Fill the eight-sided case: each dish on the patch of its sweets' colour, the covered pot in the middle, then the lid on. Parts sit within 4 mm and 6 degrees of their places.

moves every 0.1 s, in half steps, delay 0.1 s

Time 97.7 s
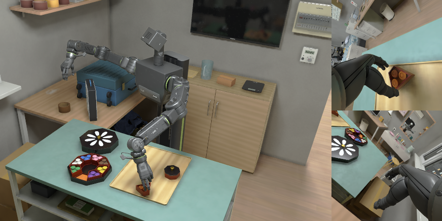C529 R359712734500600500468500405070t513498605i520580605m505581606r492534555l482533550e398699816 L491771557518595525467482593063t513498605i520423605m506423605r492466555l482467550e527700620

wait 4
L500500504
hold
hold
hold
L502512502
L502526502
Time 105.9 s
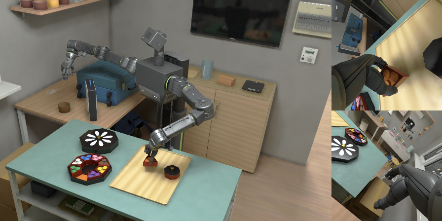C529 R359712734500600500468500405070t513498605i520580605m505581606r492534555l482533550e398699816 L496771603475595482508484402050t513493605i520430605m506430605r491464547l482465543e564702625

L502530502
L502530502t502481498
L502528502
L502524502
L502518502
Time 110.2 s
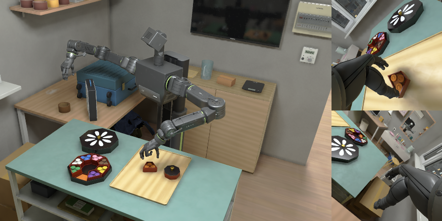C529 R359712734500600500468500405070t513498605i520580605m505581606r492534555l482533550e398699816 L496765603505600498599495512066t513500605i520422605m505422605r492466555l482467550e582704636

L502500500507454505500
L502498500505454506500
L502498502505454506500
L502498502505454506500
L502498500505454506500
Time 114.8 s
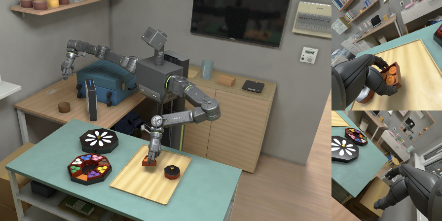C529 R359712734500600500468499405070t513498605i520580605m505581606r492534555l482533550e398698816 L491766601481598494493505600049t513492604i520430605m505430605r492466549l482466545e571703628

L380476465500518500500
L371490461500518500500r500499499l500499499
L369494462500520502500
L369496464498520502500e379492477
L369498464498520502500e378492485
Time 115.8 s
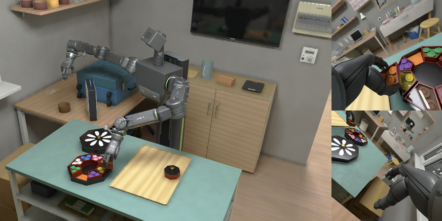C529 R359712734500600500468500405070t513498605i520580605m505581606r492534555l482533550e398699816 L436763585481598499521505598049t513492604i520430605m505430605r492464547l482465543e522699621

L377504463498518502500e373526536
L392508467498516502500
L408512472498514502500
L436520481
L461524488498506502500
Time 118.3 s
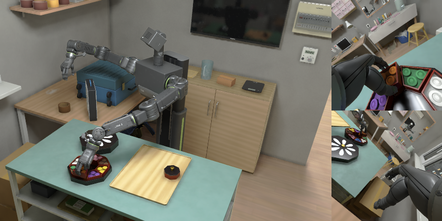C529 R359712734500600500468500405070t513498605i520580605m505581606r492534555l482533550e398699816 L410773578482598501533505594049t513492604i520430605m505430605r492464547l482465543e491713634

L504524502
L504518502
L504514502
L504508502
hold
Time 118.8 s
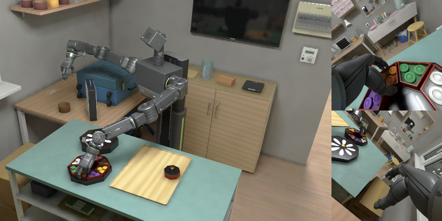C529 R359712734500600500468500405070t513498605i520580605m505581606r492534555l482533550e398699816 L410778578482598501533505594049t513492604i520430605m505430605r492464547l482465543e490716635

hold
hold
hold
hold
hold
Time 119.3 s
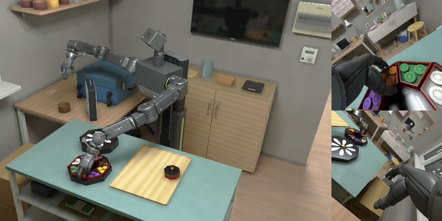C529 R359712734500600500468500405070t513498605i520580605m505581606r492534555l482533550e398699816 L410778578482598501533505594049t513492604i520430605m505430605r492464547l482465543e490716635

hold
hold
hold
hold
hold
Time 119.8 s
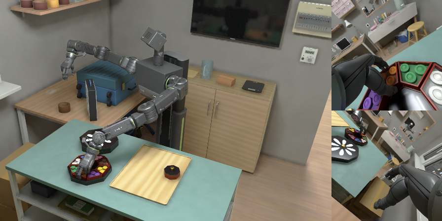C529 R359712734500600500468500405070t513498605i520580605m505581606r492534555l482533550e398699816 L410778578482598501533505594049t513492604i520430605m505430605r492464547l482465543e490716635

hold
hold
hold
hold
hold
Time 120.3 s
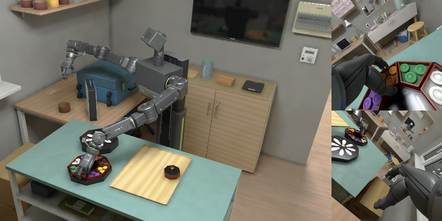C529 R359712734500600500468500405070t513498605i520580605m505581606r492534555l482533550e398699816 L410778578482598501533505594049t513492604i520430605m505430605r492464547l482465543e490716635

hold
L504500502t500487499i499506500m500506499
Lt500497500i500501500m500501500
Lt500501500i500499500m500499500
L504498502t500501500i500499500m500498500
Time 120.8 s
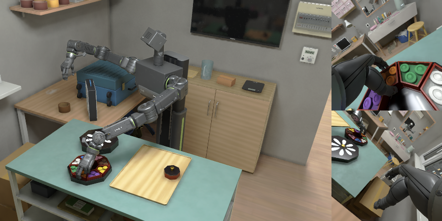C529 R359712734500600500468500405070t513498605i520580605m505581606r492534555l482533550e398699816 L410778578482598501533505594051t513493604i520429605m505429605r492464547l482465543e490716635

Lt500501500i500498500m500498500
L504494502t500502500i500497500m500497500
L504478502t500506500i500494500m500493500r500500501l500500501
L508458503t500496500i500504500m500502500r500502508l501503507
L531440505500500498500t500489500i500511500m500511500e547448465
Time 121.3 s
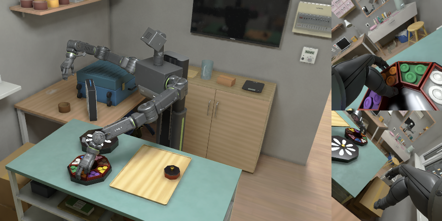C529 R359712734500600500468500405070t513498605i520580605m505581606r492534555l482533550e398699816 L410776578482598501533505594061t513497604i520424605m506424605r492465548l482465544e491714634

L563436509500500496500t500487500i500512500e583434447
Re500498498 L600448513t500497500i499500500m500505500e612430440
L623464517501500494500t500493500i499503500m500502500l500499500
L637482520501502494500t499500500i500503500m500502500
L639492521501502494500t500496500i500505500m500504500
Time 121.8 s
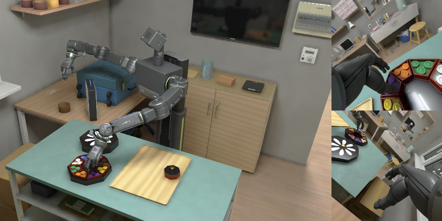C529 R359712734500600500468500405070t513498605i520580605m505581606r492534555l482533550e398699816 L426766580484599500533505594037t513485605i520435605m505435605r492466555l482467550e514701622

L641498521501502494500t500497500i500502500m500502500
L639498521501500494500t501489498i500505499m500505499r500500499l500500499e630482490
L641498519501500492500t500499500i500501500m500501500r500500501l500501500
L641500519501500492500r500500501
L641500519501502492500m500499501l500500501
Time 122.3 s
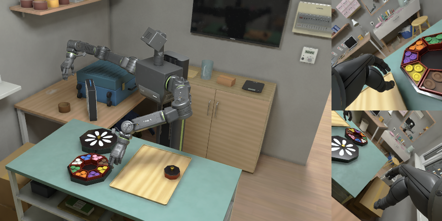C529 R359712734500600500468500405070t513498605i520580605m505581606r492534555l482533550e398699816 L455765584489599500534504594026t513479604i520440605m505440605r492466555l482467549e543698620

L639500521501502492500
L639498519
L639500519501500492500
L639500519501500492500
L639500521501500492500
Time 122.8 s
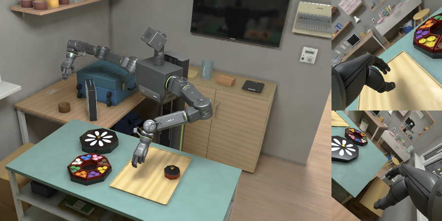C529 R359712734500600500468500405070t513498605i520580605m505581606r492534555l482533550e398698816 L485765588493600500535503594030t512482605i520439605m506439605r492466556l482467550e570701628

L639500521501502492500
L639500519
L633504518501502494500e599540594
L623506517501500494500
L598512516501500494500
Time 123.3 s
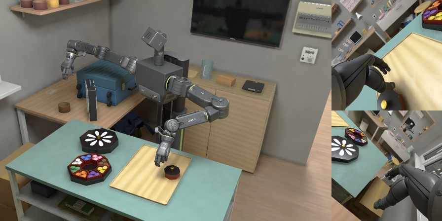C529 R359712734500600500468500405070t513498605i520580605m505581606r492534555l482533550e398698816 L511765591497600500536501593030t512482605i520439605m506439605r492466556l482467550e590707642

L572514510
L541512508
L521506504500500498500
hold
hold
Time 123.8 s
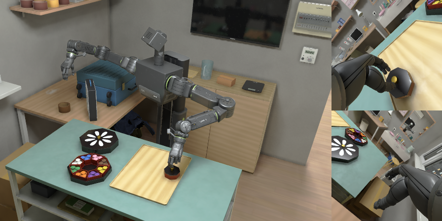C529 R359712734500600500468500405070t513498605i520580605m505581606r492534555l482533550e398698815 L526767593500600500536500593030t512482605i520439605m505439605r492466556l482467550e599711654

hold
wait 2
L498498500
hold
hold
L500500502
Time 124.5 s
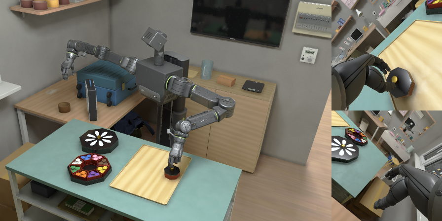C529 R359712734500600500468500405070t513498605i520580605m505581606r492534555l482533550e398698816 L526767593500600500536500593030t512482605i520439605m505439605r492466556l482467550e598711653

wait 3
L502510502
L502522502
L502532502
L502534502
L502528500
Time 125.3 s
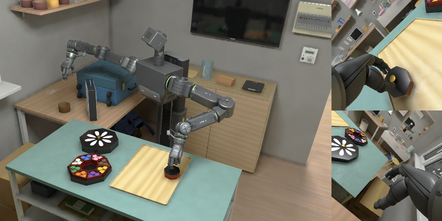C529 R359712734500600500468500405070t513498605i520580605m505581606r492534555l482533550e398698816 L526771593501600500536500593030t512482605i520439605m506439605r492466556l482467550e598711653

L500522500t500496500i500503500m500503500
L500514500t500491500i500509500m500509500
L500508502t500492500m500508500
Lt500494499i500503499m500503499r500500499l500500499
Lt501491497i499502498m500502498r500500497l500500498
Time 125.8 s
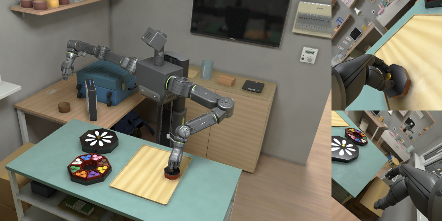C529 R359712734500600500468500405070t513498605i520580605m505581606r492534555l482533550e398698816 L526775593500600500536500593016t512475605i520446606m506446606r492466556l482467550e597710652

Lt501490497i499503499m500503498l501500498
L502496502i499504499m499504498r500500497l501500498
L502486502i500506499m499506499l501500498
L502472502t501491497m500506498r500500498l500500498
L500450502r500500498l500500498e507508511
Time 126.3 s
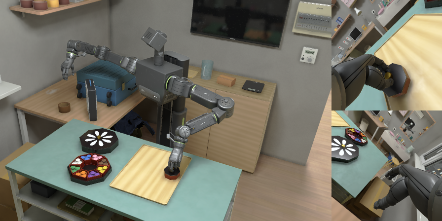C529 R359712734500600500468500405070t513498605i520580605m505581606r492534555l482533550e398698816 L526774593500600500536500593014t513473604i520446605m505447605r492466552l483467547e598711652

L494434501i499506498r500500498l500500498
L466432502500504500500
L432442501500510500500t500490497r500500498l500499498
L398462501500514500500
L379478501500516500500
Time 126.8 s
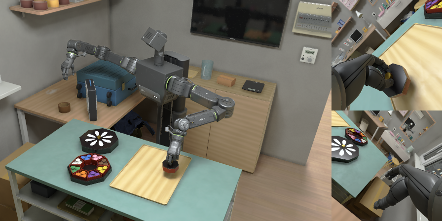C529 R359712734500600500468500405070t513498605i520580605m505581606r492534555l482533550e398699815 L519762593500600500539500592014t513473604i520447605m506447605r492467549l482466544e594709647

L370492504500518500500i499505499r499499499l500499499
L368496504500518502500
L368498504500518502500e395460425
L368498504498518502500e386458432
L368496504498518502500r500499499e381464440
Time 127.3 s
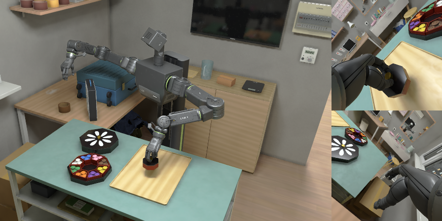C529 R359712733500600500468500405070t513498605i520580605m505581606r492534555l482533550e398699816 L494761593501600501549499587014t512473604i520447605m506447605r491466548l482465543e578702632

L368496504498518502500e380472450
L368498504500518502500e375478459
L368498504500520502500
L367498502500518500500
L367496502498518502500
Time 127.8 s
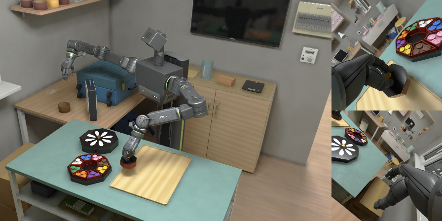C529 R359712734500600500468500405070t513498605i520580605m505581606r492534555l482533550e398699816 L465761594501600500560499580014t512473604i520447605m506447605r491465547l482465543e552696622

L367496502498518502500
L367498502498518502500
L371498502498518502500e378504511
L377500501498518502500
L392502502498516502500
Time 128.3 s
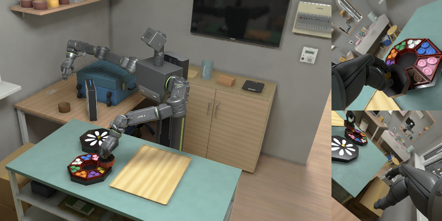C529 R359712734500600500468500405070t513498605i520580605m505581606r492534555l482533550e398699816 L433761595501600500571499570014t512473604i520447605m506447605r491465547l482465543e520696621

L408506502500512502500
L434510499498508502500
L458514498498506502500
L479510496
hold
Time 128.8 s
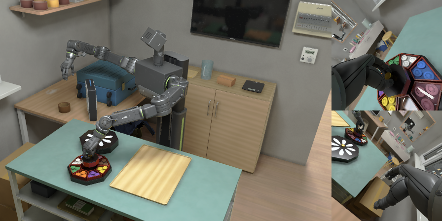C529 R359712734500600500468500405070t513498605i520580605m505581606r492534555l482533550e398699816 L416763595501600500577499564014t512473604i520447605m506447605r491465547l482465543e506700625

hold
L504498500
hold
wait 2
L506498499
hold
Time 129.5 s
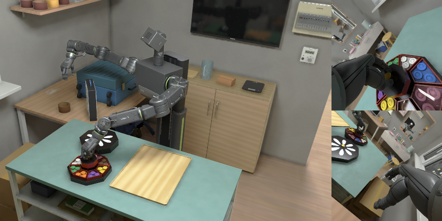C529 R359712734500600500468500405070t513498605i520580605m505581606r492534555l482533550e398699816 L415764595500600500577500564014t512473604i520447605m506447605r491465547l482465543e506701625

Lt502490497m499504499r500499500
hold
hold
L504504502502500502500
L506512501502500504500
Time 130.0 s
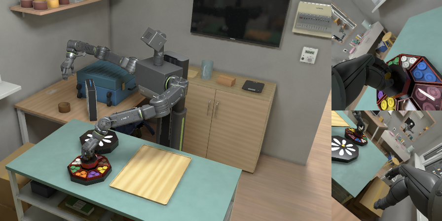C529 R359712734500600500468500405070t513498605i520580605m505581606r492534555l482533550e398699816 L416764595500600500577500564014t513473604i520447605m505447605r492464547l482465543e506701625

L506522501
L504528502
L502530502
L502530502
L504528500
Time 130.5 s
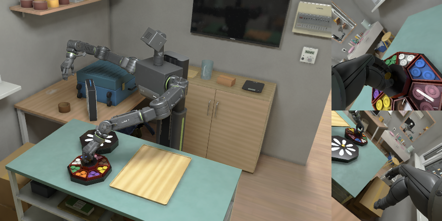C529 R359712734500600500468500405070t513498605i520580605m505581606r492534555l482533550e398699816 L416770595499600501577500564014t513473604i520447605m505447605r492464547l482465543e506704625

L504524500
L504518500t500490497i499506498
L504514502
hold
hold
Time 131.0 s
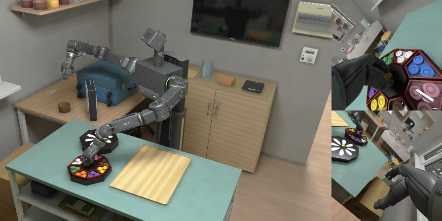C529 R359712734500600500468500405070t513498605i520580605m505581606r492534555l482533550e398699816 L416774595498600501577501564013t512473604i520447605m505447605r492464547l482465543e505706626

hold
Lt501492498i499505499
Lt500497500i500502500m500501500
Lt500501500i500499500m500499500
L502498500t500501500i500499500m500499500
Lt500502500i500498500m500498500
L502494502t500502500i500498500m500497500
L504480502t500506500i500495500m500494500r500501501l500500501e500484500
L503464506i500495500r500502503l501502502
L503452528500504500500r500501505l500502504
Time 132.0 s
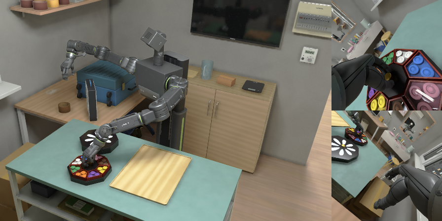C529 R359712734500600500468500405070t513498605i520580605m505581606r492534555l482533550e398698816 L416772595498600501577501564024t512479604i520442605m505441605r492465548l482465543e506704625

L504452558500506500500t500502500m501499500r500501504l500501503
L504460590500510500500
L504472610500512500500r500500502l500500501
L503486622500514498500r500500502l500500501e502474502
L503492626500516498500l500500501e494476505
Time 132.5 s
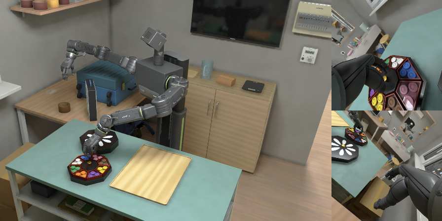C529 R359712734500600500468500405070t513498605i520580605m505581606r492534555l482533550e398698816 L416764610498600500581501559029t512481604i520440605m506440605r492466553l482467547e509698624

L504496628500516498500r500500502l501500501
L506498628502516498500l501500501
L504498628502516500500l500500501
L505500626502516500500l500500502
L505502620500514500500e463498516
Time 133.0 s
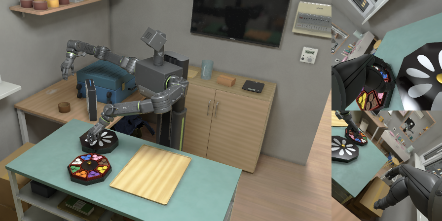C529 R359712734500600500468500405070t513498605i520580605m505581606r492534555l482533550e398699816 L417763634499600500586501551029t512481604i520440605m506440605r492466555l482467549e507695625

L504504608500512498500e460500518
L503508586500510498500e462502518
L503512564e471508513
L504510536500504500500e483508508
Le490502505
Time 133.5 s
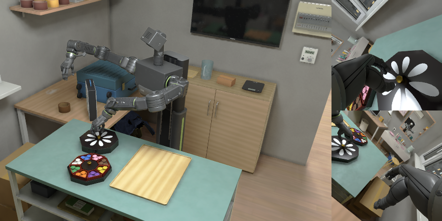C529 R359712734500600500468500405070t513498605i520580605m505581606r492534555l482533550e398698816 L417765657500600499590500543029t512481604i520440605m506440605r492466555l482467550e499696629

hold
hold
hold
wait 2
L502512500
L502524500
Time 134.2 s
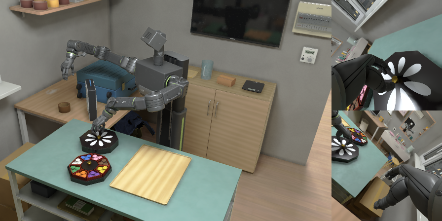C529 R359712734500600500468500405070t513498605i520580605m505581606r492534555l482533550e398699816 L417766658500600499591500542029t512481604i520440605m506440605r492466555l482467550e499696629

L502534500
L502534502
L502528502
L504522502t501498500i500503500m500503500
L504514500t501492500i500509500m500508500
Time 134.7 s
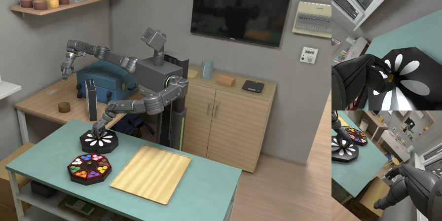C529 R359712734500600500468500405070t513498605i520580605m505581606r492534555l482533550e398699816 L417772658500600500591500542029t512481604i520440605m506440605r492466555l482467550e498701629

Li500508500
Lt500495499i499503499m500502499l500500499
Lt500491497i499504498m499504498r500500498l500500498
Lt501489497i499505498m499505498l501500498
L502496500r500500497l501500498
L502488500m500503499l501499498
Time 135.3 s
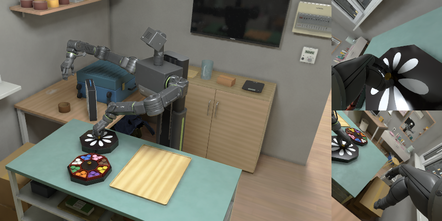C529 R359712734500600500468500405070t513498605i520580605m505581606r492534555l482533550e398699816 L417774658500600499591500542014t513474604i520447605m505448604r492466553l482467548e498701629

L502476500r500500498
L502458500t501490497i499505499m500504499r500500498l500500498
L502440498m500505498r500500498l500500498e508458499
L503422492t500490497i499506498r500500498
L504414477
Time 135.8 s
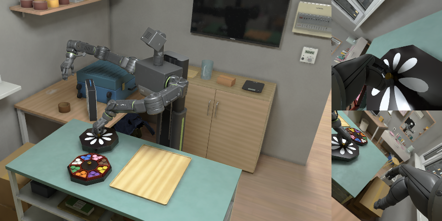C529 R359712734500600500468500405070t513498605i520580605m505581606r492534555l482533550e398699816 L417769658500600499591500542013t513473604i520447605m505447605r492466551l482466546e498698629

L502422443502498500500r500499498l500500498
L502442407
L501466379500496500500e540490484
L500482367500496502500e538500484
L501492363498494502500m500505498r499499499l500499500e529508487
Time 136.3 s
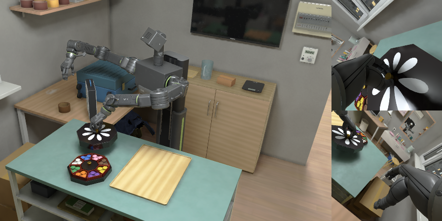C529 R359712734500600500468500405070t513498605i520580605m505581606r492534555l482533550e398699816 L417755642501600500590499544013t513473604i520448605m505448605r492465548l482466543e508690626

L501496363e521512490
L501496363498494500500
L502498367
L501500377500494500500
L502506391
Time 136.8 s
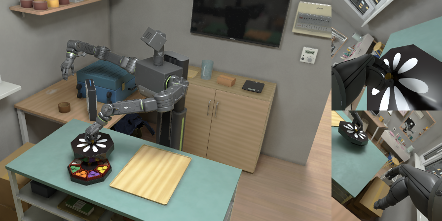C529 R359712734500600500468500405070t513498605i520580605m505581606r492534555l482533550e398699816 L416754615500600500589499547013t513473604i520448605m505448605r491465547l482465543e511693624

L503512411
L503520429498498502500
L503524453
L503524472498498500500
L503516488
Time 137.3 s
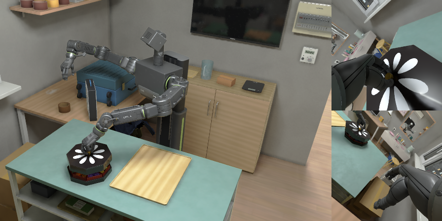C529 R359712734500600500468500405070t513498605i520580605m505581606r492534555l482533550e398699816 L416758596500600501588500548013t513473604i520448605m505448605r491465547l482465543e509699624

hold
hold
hold
hold
hold
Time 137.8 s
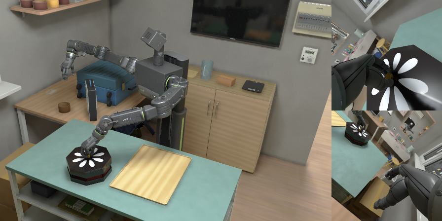C529 R359712734500600500468500405070t513498605i520580605m505581606r492534555l482533550e398699816 L416760594500600500587500549013t513473604i520448605m505448605r491465547l482465543e508701625

L502496502
hold
L502494504
Li499505499m500506497r500499499
hold
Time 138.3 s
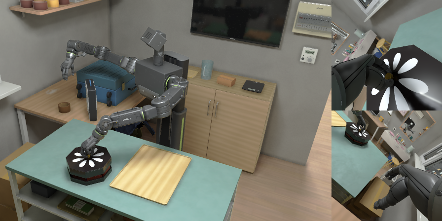C529 R359712734500600500468500405070t513498605i520580605m505581606r492534555l482533550e398699816 L416760595500600500587500549013t513473604i520448605m505448605r491465547l482465543e508701625

hold
L504500502498502502500
L506504503496502504500
L506512503497502506500e504502498
L506518503
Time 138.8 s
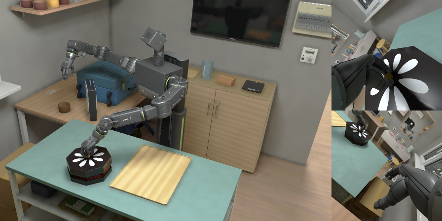C529 R359712734500600500468500405070t513498605i520580605m505581606r492534555l482533550e398699816 L416761595499600499588501548013t513473604i520448605m505448604r491464547l482465543e509701624

L504522502
L504522502
L502518502
L502512502
L502506502
